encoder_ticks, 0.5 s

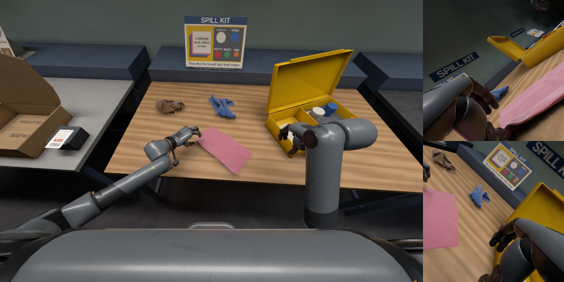R joints -8 12 4 143 17 -98 1, 425 -292 203, -1 0 -100, 99 12 -1, 52, tips 17 12 124, 27 81 125, 6 81 125, -13 40 67. L joints 8 45 -46 103 13 -5 25, 552 85 64, 42 -38 -83, -60 56 -56, 35, tips 17 -21 124, 26 -73 125, 6 -73 125, -13 -40 67. Torso joints 716. Base. Head 0 55. Camera 122 0 660, 57 0 -82, 0 -100 0
1957,2189,2097,3679,2247,928,2061,52,17,12,124,27,81,125,6,81,125,-13,40,67,2144,2562,1524,3222,2193,1990,2332,35,17,-21,124,26,-73,125,6,-73,125,-13,-40,67,716,0,0,2048,2049,2675

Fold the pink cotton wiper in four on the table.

1958,2189,2098,3678,2247,929,2060,52,17,12,123,27,80,125,6,80,125,-13,41,67,2172,2506,1503,3135,2195,2020,2311,35,17,-21,124,26,-73,125,6,-73,125,-13,-40,67,716,0,0,2048,2049,2674
